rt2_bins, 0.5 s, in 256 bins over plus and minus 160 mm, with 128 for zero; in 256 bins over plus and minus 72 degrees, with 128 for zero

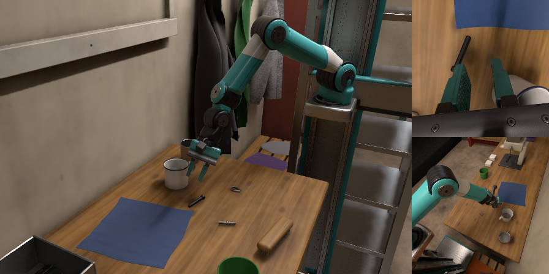R 723 -413 92, 48 -15 -86, 32 -89 33, 30. Camera 1586 52 671, -81 -41 -42, -45 89 2

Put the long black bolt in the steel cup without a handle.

0 133 138 102 162 118 75 175
